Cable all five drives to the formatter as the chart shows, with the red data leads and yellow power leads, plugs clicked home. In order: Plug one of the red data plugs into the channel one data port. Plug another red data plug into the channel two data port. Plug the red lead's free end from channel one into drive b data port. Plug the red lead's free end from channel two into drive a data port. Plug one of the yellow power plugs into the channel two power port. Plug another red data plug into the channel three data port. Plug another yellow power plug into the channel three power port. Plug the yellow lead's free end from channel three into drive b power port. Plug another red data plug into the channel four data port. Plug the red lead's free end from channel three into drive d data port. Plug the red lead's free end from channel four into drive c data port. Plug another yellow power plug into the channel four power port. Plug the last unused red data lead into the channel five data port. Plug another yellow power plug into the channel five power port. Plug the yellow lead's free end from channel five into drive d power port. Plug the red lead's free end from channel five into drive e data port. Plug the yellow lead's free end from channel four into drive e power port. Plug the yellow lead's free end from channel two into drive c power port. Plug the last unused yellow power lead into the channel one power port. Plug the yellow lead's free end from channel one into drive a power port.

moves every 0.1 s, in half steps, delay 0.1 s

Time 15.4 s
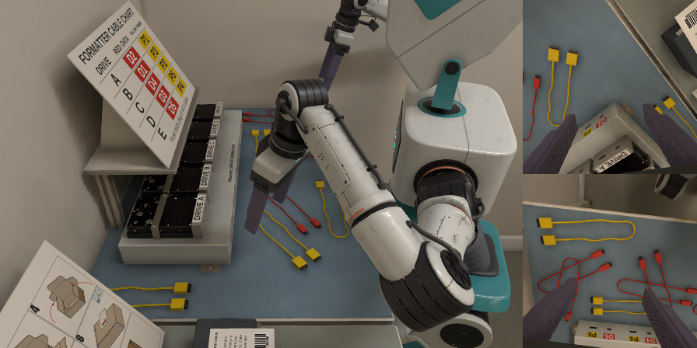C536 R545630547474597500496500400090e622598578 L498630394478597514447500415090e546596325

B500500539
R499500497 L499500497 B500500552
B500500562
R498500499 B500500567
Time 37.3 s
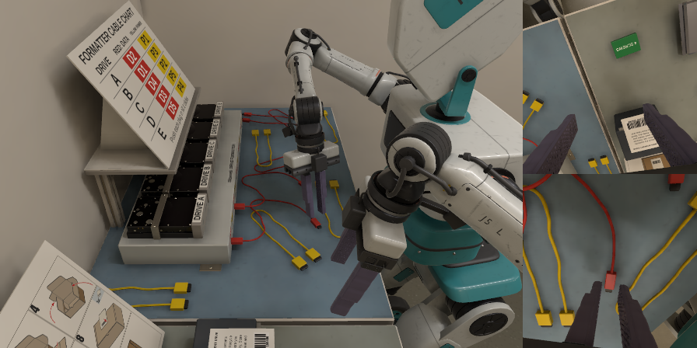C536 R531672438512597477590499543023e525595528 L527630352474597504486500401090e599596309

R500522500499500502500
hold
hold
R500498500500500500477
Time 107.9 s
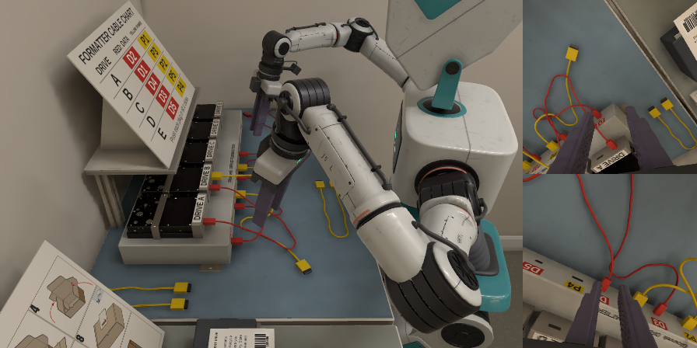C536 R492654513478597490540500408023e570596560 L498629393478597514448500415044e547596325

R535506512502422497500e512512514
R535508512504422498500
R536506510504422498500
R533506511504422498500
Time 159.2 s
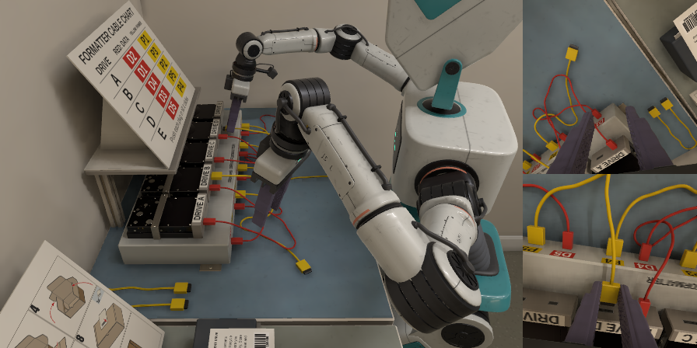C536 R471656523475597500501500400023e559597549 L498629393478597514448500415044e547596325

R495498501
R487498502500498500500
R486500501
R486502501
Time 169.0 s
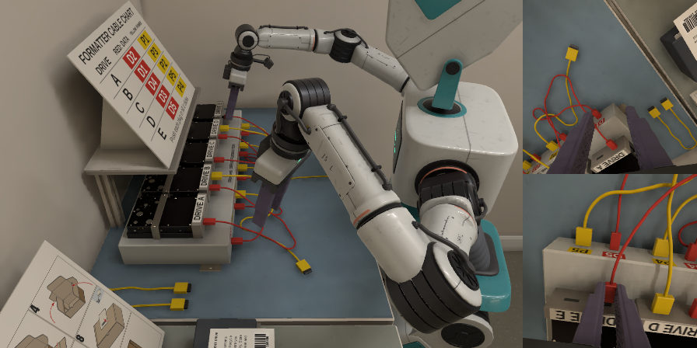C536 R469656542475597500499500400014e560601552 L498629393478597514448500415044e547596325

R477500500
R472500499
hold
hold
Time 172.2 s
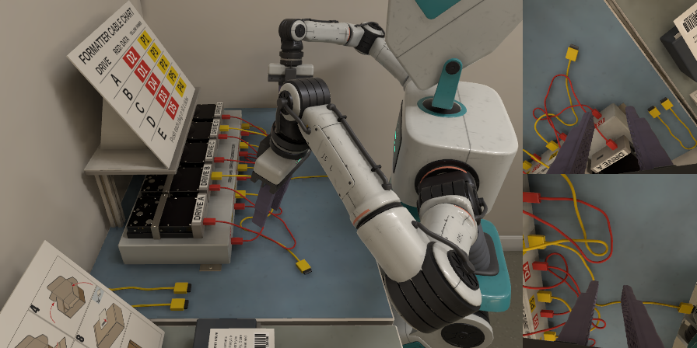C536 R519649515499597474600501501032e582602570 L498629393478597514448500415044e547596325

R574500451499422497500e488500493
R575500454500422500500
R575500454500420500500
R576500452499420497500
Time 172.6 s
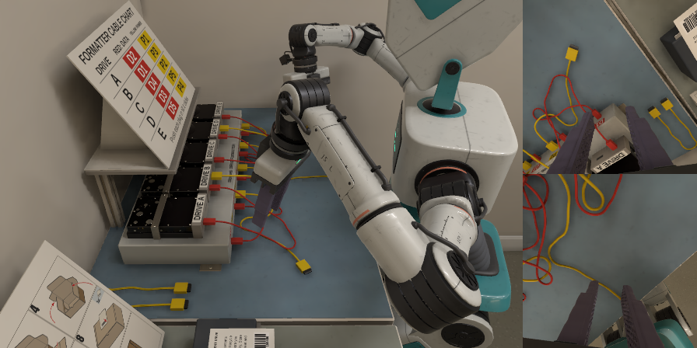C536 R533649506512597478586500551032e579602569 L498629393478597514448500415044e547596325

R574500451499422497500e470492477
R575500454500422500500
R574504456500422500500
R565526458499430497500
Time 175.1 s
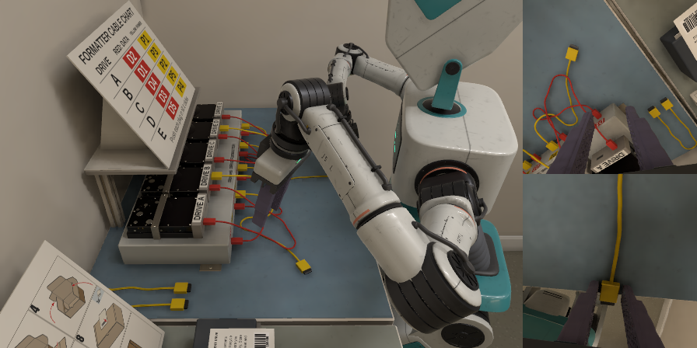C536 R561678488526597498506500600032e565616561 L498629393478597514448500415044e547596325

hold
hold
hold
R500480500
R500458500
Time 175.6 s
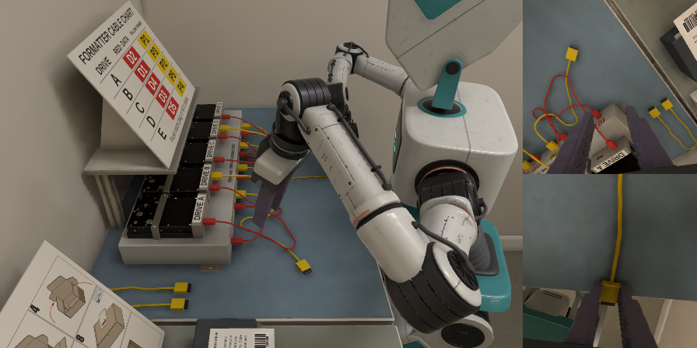C536 R561678488526597498506500600023e565615561 L498629393478597514448500415044e547596325

R498430499
R497410501501502498500e504450493
R489400510501512498500e514444497
R476404520501526498500e525452508
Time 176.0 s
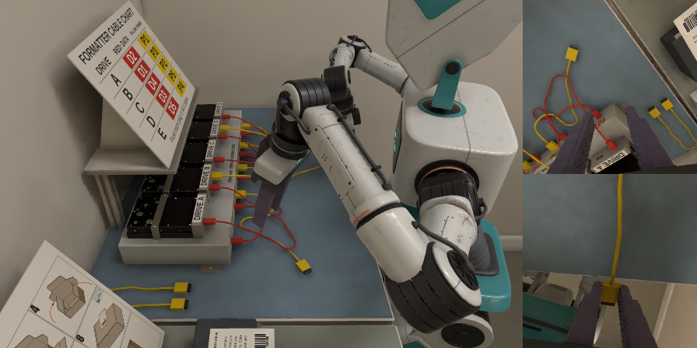C536 R561664488525597498507500600023e566607561 L498629393478597514448500415044e547596325

R457434537500548500500
R439468550500568500500
R432490557500576500500
R430496558500576500500
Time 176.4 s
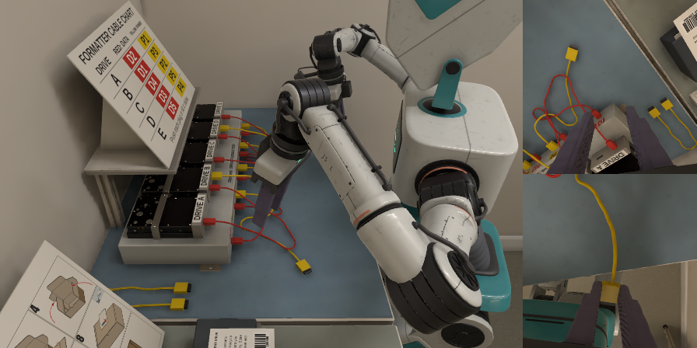C536 R554649494524597491533500594023e574602565 L498629393478597514448500415044e547596325

R431498556502576501500e538502523
R431498556502576501500e533496518
R431496559502574501500e528498515
R431496559502574501500e522500511
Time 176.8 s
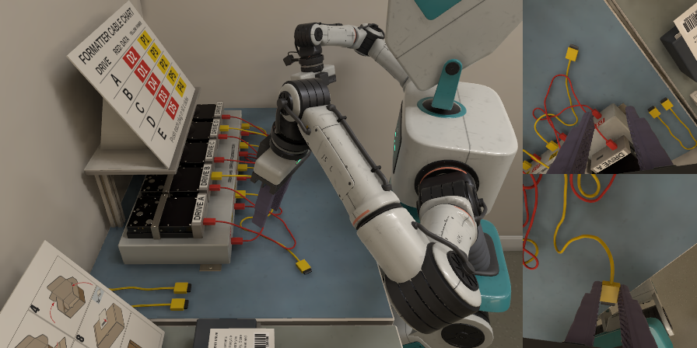C536 R539648506516596479580500560023e582603571 L498629393478597514448500415044e547596325

R431496556502576501500e516498508
R431496556502576501500e511496505
R432496557502574501500e508496502
R431496556502574501500e503494499
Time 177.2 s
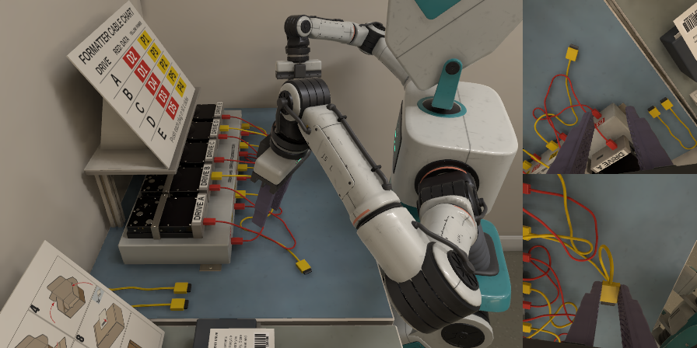C536 R524647519503596474600499507023e586603572 L498629393478597514448500415044e547596325

R431496556502576501500
R431496556502576501500
R431496556502576501500
R432496557502576501500
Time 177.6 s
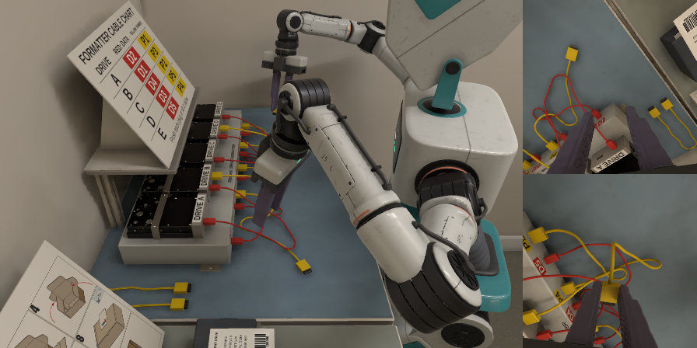C536 R509646532488597477588499452023e585601572 L498629393478597514448500415044e547596325

R432496554502576501500e478482482
R431498556502574501500e472480476
R426500556502574501500
R424508552502572501500
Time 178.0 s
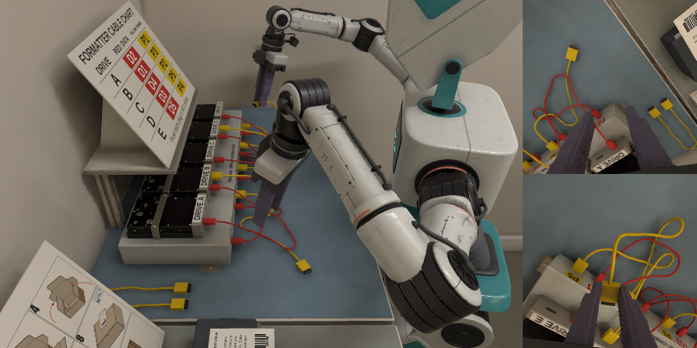C536 R494646544478597488548499412023e579598568 L498629393478597514448500415044e547596325

R423528538502552501500
R428548522502530501500
R443550510502514501500
R461538502
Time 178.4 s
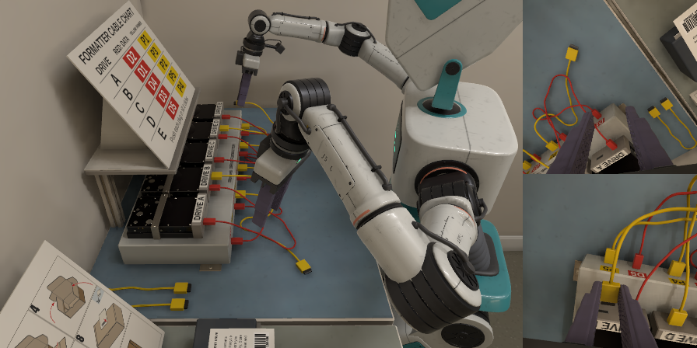C536 R476651554476597499503500400023e567600559 L498629393478597514448500415044e547596325

R482518499
hold
hold
R500502500
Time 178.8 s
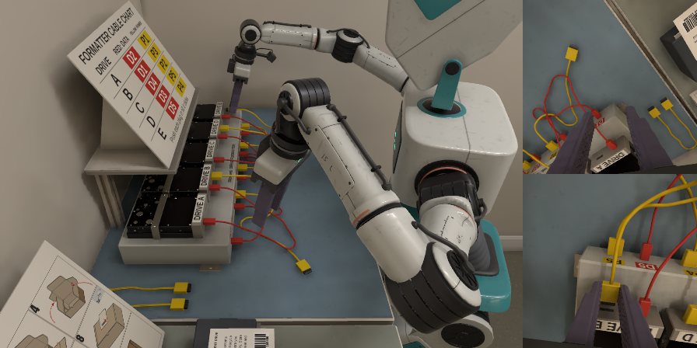C536 R471656555475597500501501400023e563602555 L498629393478597514448500415044e547596325

hold
hold
hold
R494500499
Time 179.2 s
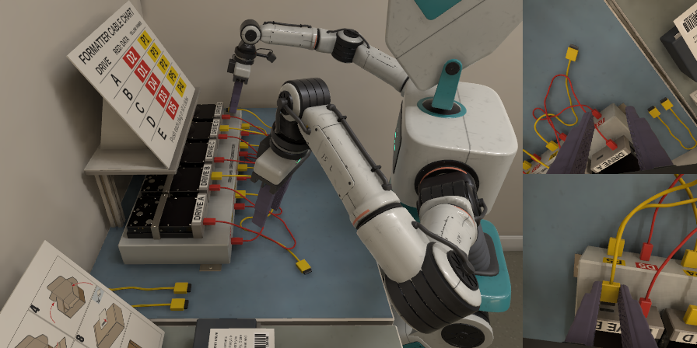C536 R471656555475597500501500400023e562603555 L498629393478597514448500415044e547596325

R489500498500502500500
R485500498
R484500500
R483500501
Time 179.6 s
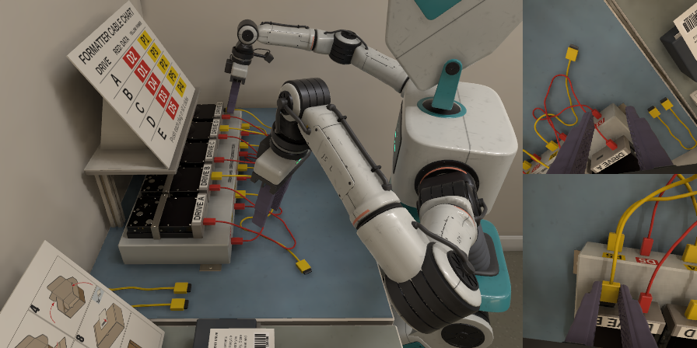C536 R469656555475597500500500400023e560603553 L498629393478597514448500415044e547596325

R481500500
R477500500
R472502499
hold
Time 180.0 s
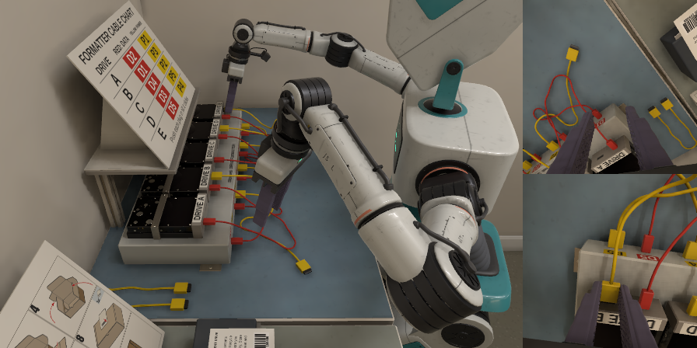C536 R467656555477597500500500400023e556603548 L499629393478597514448500415044e547596325

hold
R489502498500500507500
R497500498
R503500499e520490524
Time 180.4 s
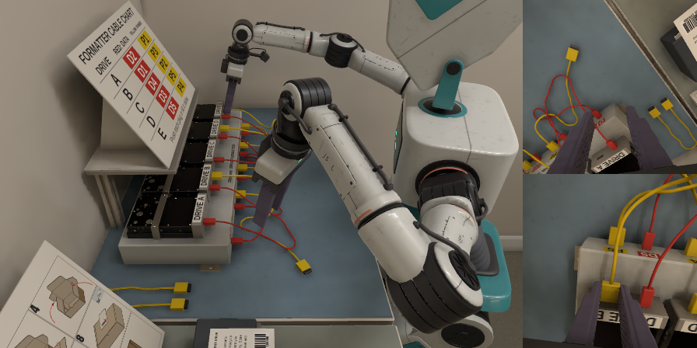C536 R467656555476597501499501400023e556604548 L499629393478597514448500415044e547596325

R507500500
hold
hold
hold
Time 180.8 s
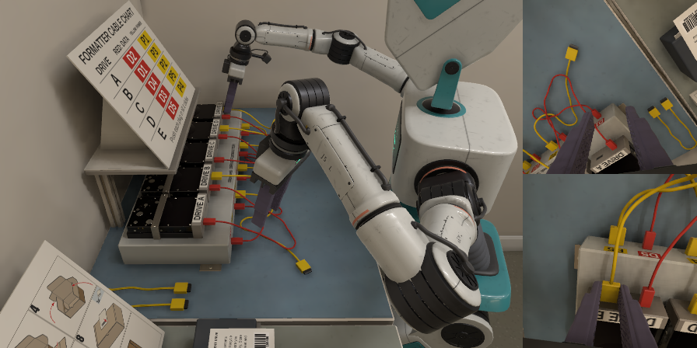C536 R467656555474596501499501400023e559602552 L498629393478597514448500415044e547596325

R505500499499500497521
hold
hold
hold
hold
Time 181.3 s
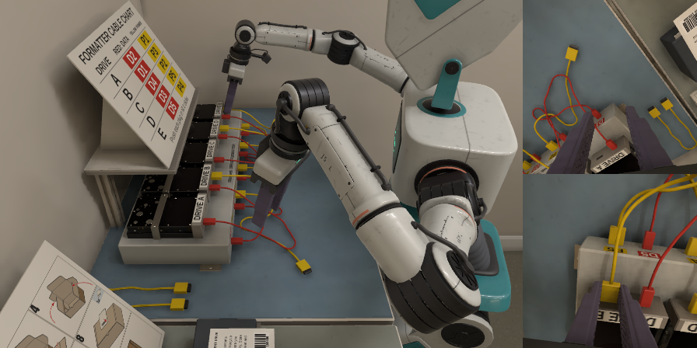C536 R467656555474597500499500400023e559602551 L498629393478597514448500415044e547596325

hold
R509494501
R523482500
R545468499
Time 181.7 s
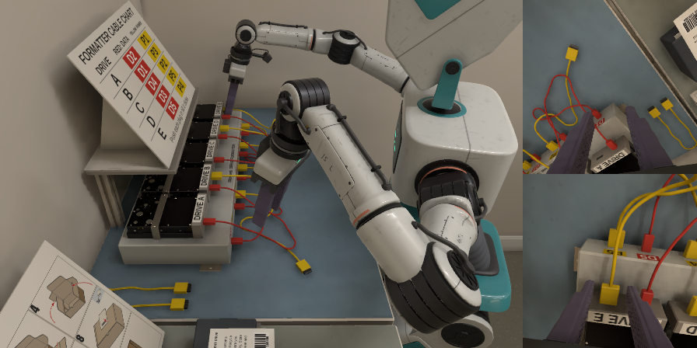C536 R468656555475597500499500400044e560602552 L498629393478597514448500415044e547596325

R568460497
R589458493
R602462490e588480559
R609466489498500499526e590484552
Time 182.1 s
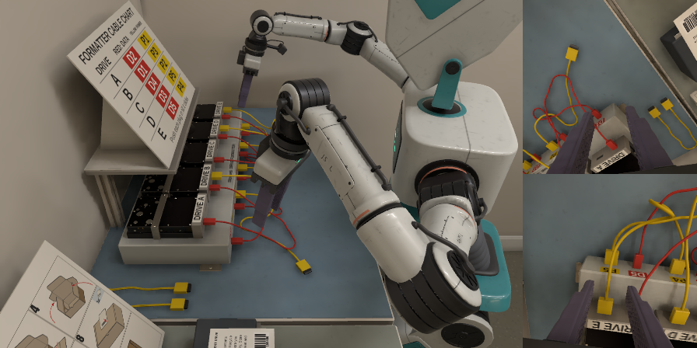C536 R479649554474597501499501400044e572598563 L498629393478597514448500415044e547596325

R611466488e588492544
R611466488
R611466488499502497500
R611468488
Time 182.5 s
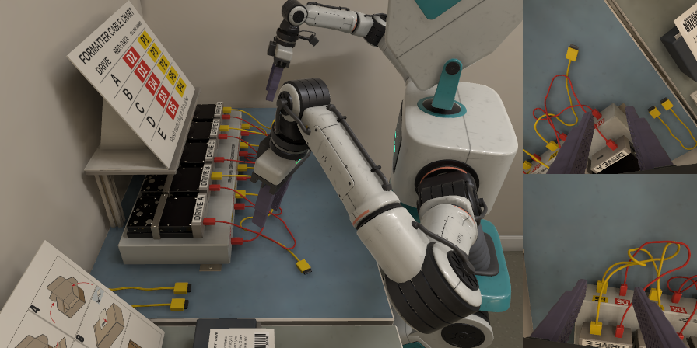C536 R505640551473596501499501400070e592596573 L498629393478597514448501415044e547596325

R611468488
R608468488e572510516
R601468489e565510512
R586474489e553512509
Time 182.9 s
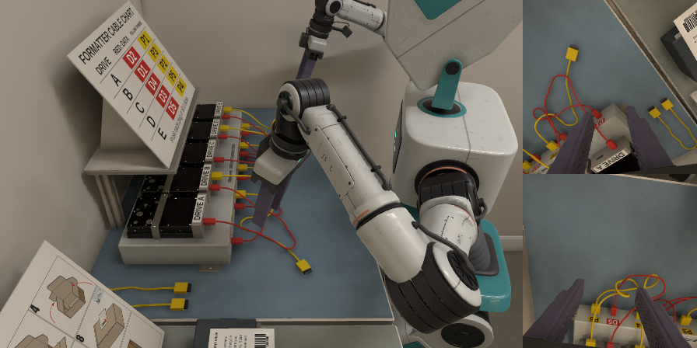C536 R529633548473596501498501400070e609599578 L498629393478597514448501415044e547596325

R564482492
R538490495499502497500
R515496498
R503498499498500499500
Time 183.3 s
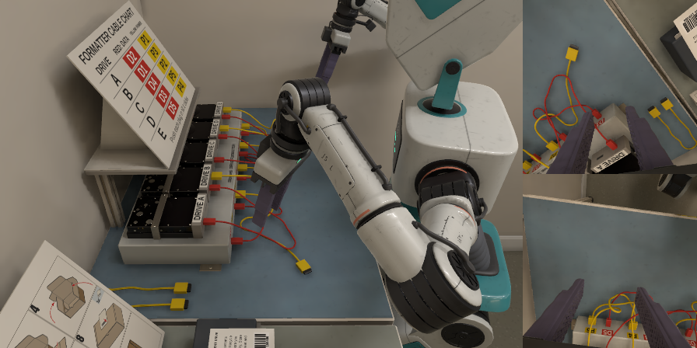C536 R543629547474596501498501400070e617601579 L498629393478597514448500415044e547596325

hold
hold
B500500495
B500500481
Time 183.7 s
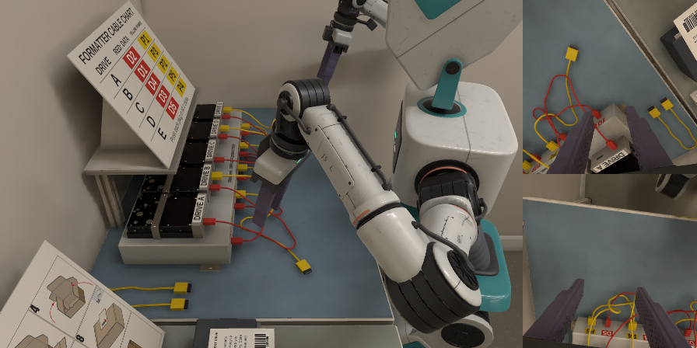C536 R544629546474597501498500400070e618601579 L498629393478597514448500415044e547596325

R502500501 B500500466
L501500503 B500500460
B500500467
R500500500 B500500484
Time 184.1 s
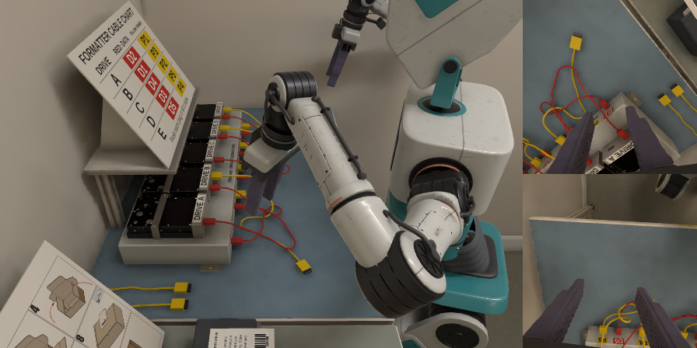C536 R553629552474597503489500401070e629601578 L495629403479597516441500419044e537596331

R498500499 L499500497
hold
hold
hold
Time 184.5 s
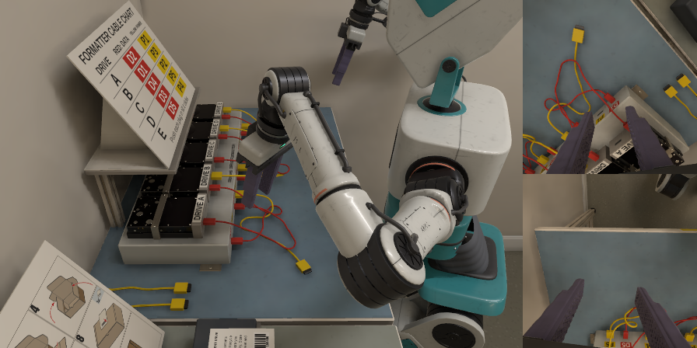C536 R556629553474597504486500401070e633601578 L493629406480597516438500421044e534596333

hold
L503502499500512500488
L507506500500528500500
L513510498500544500500
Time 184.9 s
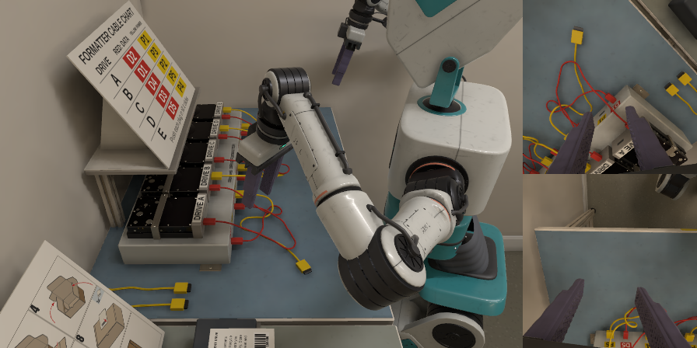C536 R556629554474597504486500401070e633601578 L494629406480597517436500423044e534596333

L515512498500558500500
L517512499500568500500
L517514499500572500500
L518514497500574500500e500512496
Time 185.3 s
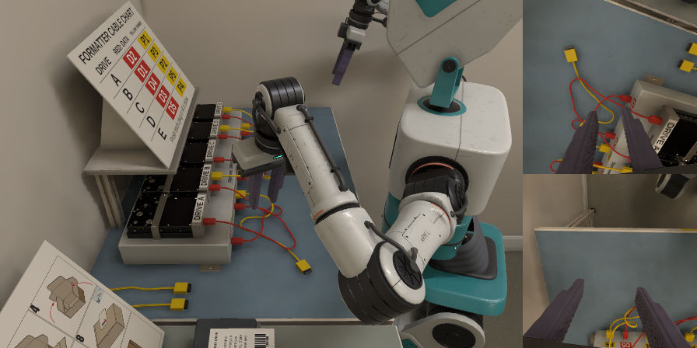C536 R556629554474597504486500401070e633601578 L497632406489597523410500456032e535601331

L518514497500576500500e498506499
L520514498500576500500e496500502
L520516498500576500500
L518514497500574500500
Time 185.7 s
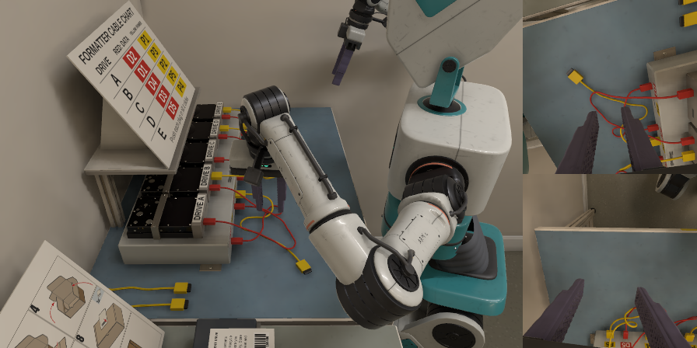C536 R556629554474597504486500401070e633601578 L501635405503597526401500511032e534603330

L518514497500574500500
L520514498500576500500
L519514500502576501500
L520514498500574500500e486488515
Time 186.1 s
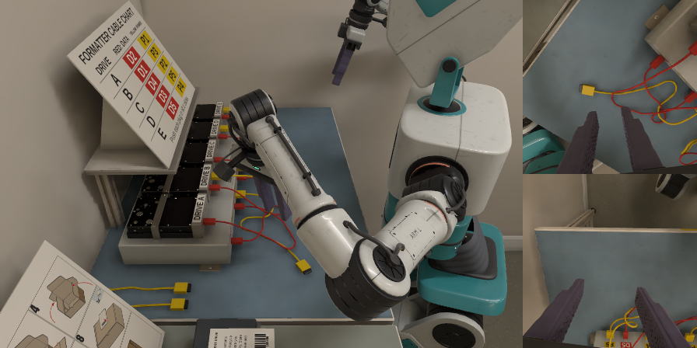C536 R556629554474597504486500401070e633601578 L506638405518597519427500569032e531602333

L520514498500574500500e487482518
L518514497500574500500
L518514497500574500500
L518514497502574501500
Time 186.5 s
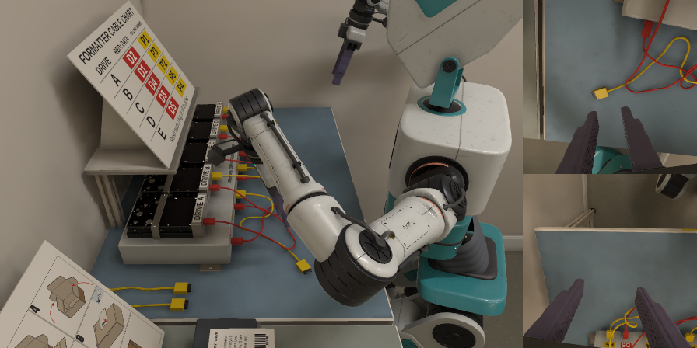C536 R556629554474597504486500401070e633601578 L510642404526596506475501597032e528600337

L518514497502576501500
L519516500500576500500e484492518
L519514500500574500500e487488518
L520514498500574500500e489492514
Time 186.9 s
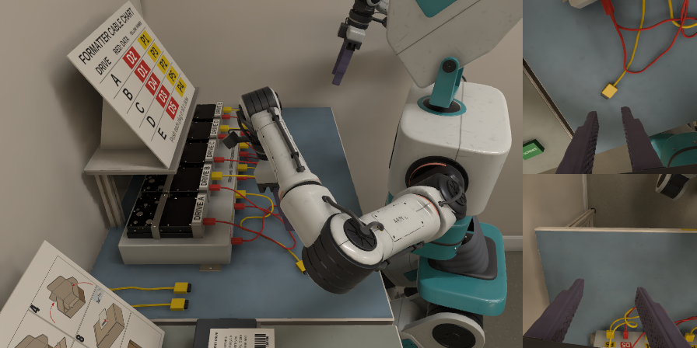C536 R556629554474597504486500401070e633601578 L514645404525597492532500595032e524598341

L518514497500574500500e490496513
L518514497501570498500e492496514
L515512498501564498500
L513510498500550500500
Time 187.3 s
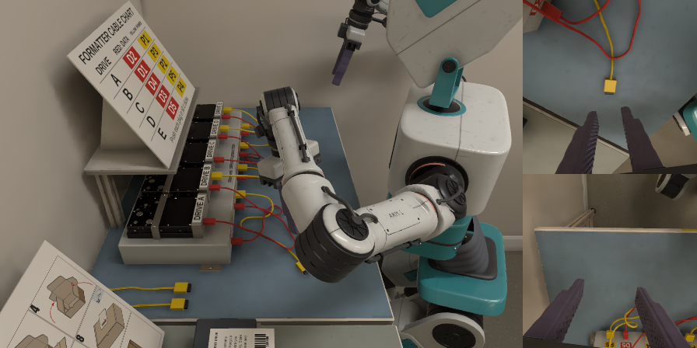C536 R556629554474597504486500401070e633601578 L518647403518597481572500569032e522597344

L510506499500534500500
L504502500500516500500
hold
hold
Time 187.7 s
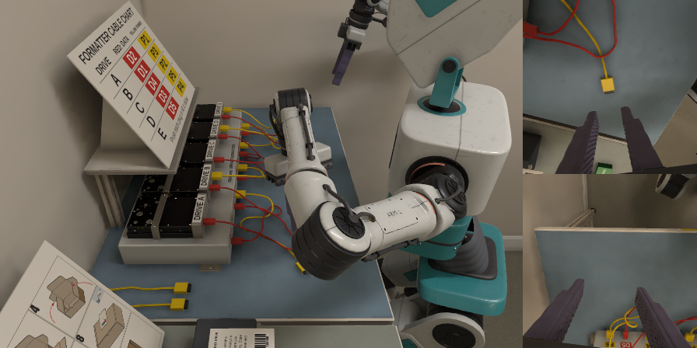C536 R556629554474597504486500401070e633601578 L520649403512597477588500547032e521597345

L509504482
L519514465501496498500
L518546467
L511582478500498500500
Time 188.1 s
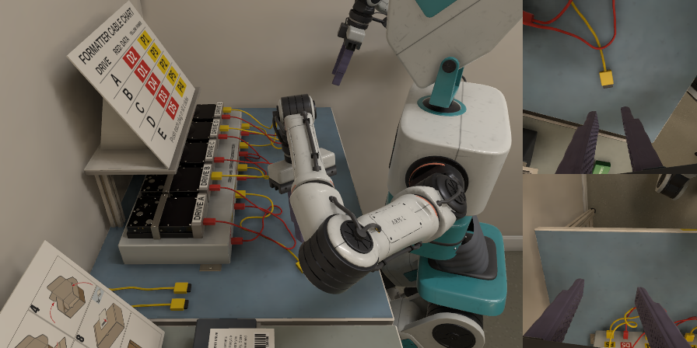C536 R556629554474597504486500401070e633601578 L522651398513597478588500548032e523600341

L506600490e506536483
L502598497e501528491
L500578500e499524495
L498556503e497516498
